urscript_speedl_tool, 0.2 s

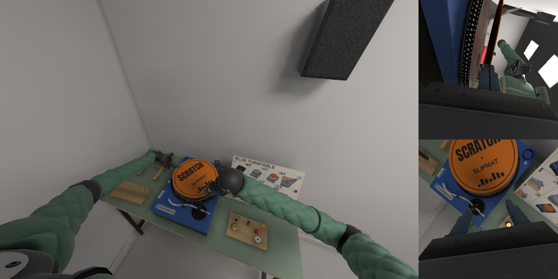R 23 607 378, -24 88 41, 86 0 51, 75. L -216 767 637, 87 5 -49, 4 -100 -2, 0. Base. Head 9 39. Camera 923, 0 63 78, 100 0 0

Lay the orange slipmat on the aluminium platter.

speedl(in_tool([0.000, 0.000, 0.000, 0.00, 0.00, 0.00]), a=5) # right
rq_move(81) # right
speedl(in_tool([-0.004, -0.041, -0.001, 0.00, 0.00, 0.00]), a=5) # left
rq_move(254) # left
set_base([0.000, 0.000, 0.00])
set_head([0.00, 0.00])
